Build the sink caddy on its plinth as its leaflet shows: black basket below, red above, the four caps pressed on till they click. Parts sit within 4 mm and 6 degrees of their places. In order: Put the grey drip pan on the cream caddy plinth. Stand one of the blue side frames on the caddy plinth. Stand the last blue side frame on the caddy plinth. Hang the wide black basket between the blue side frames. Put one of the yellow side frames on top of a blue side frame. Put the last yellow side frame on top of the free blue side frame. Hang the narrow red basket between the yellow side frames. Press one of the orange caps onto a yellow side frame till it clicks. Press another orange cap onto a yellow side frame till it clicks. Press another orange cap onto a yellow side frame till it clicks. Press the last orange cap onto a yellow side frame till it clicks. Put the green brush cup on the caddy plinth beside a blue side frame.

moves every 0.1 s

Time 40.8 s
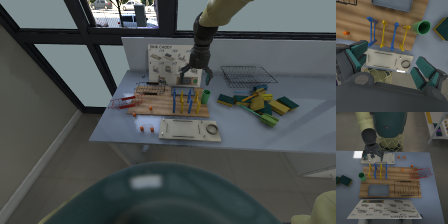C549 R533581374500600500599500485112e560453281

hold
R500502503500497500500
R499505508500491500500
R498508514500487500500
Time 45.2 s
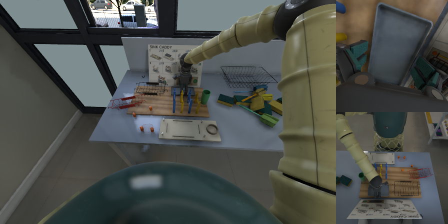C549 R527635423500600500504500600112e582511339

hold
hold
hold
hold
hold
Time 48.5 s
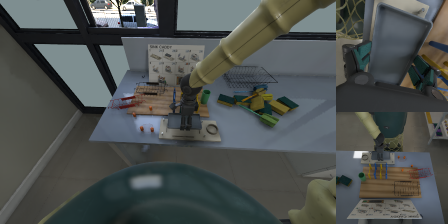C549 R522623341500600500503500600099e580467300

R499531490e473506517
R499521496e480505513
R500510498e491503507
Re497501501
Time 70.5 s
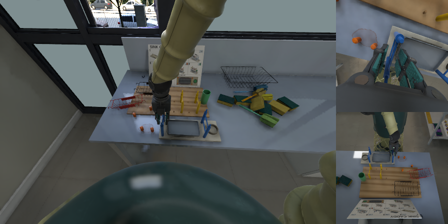C549 R492616339501600500600499497030e534458287

R500491500
R500481500
R500469501500499500500
R499463504500498500496
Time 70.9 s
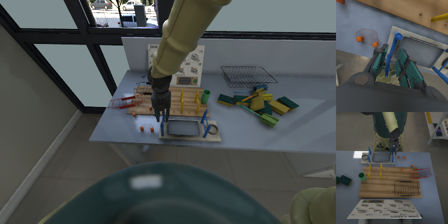C549 R492608340501600500600499498030e538455282

R497471510500496500500
R496485516499493500500
R495495521499491500500
R494499524500490500500
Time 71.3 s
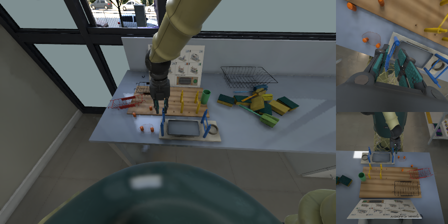C549 R491599346501600500600499507026e544455282

R493500528500487500500
R491501533500485500500
R491503538500483500500
R490504540501482500500
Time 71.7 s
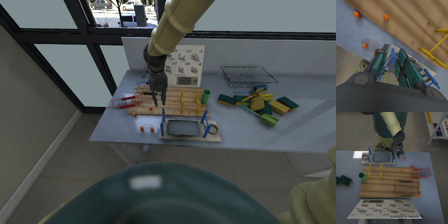C549 R487600360501600499596499529026e546461295

R489505541501482501500
R490507541501481500500
R490508541501481500500
R490508541501482501500
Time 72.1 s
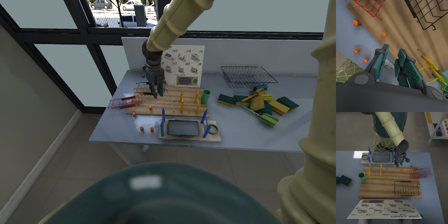C549 R482602378501600500583499555026e548472310

R490508541500482501500e507529534
R490508541500481500500e505530532
R490508541501481500500e502531530
R489507540501482500500
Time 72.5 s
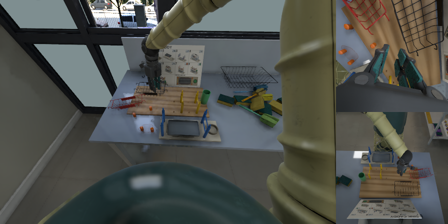C549 R478606396501600499564500576026e550485324

R490507540501482501500
R490508541501481501500
R489508541501481500500
R489508541501481500500
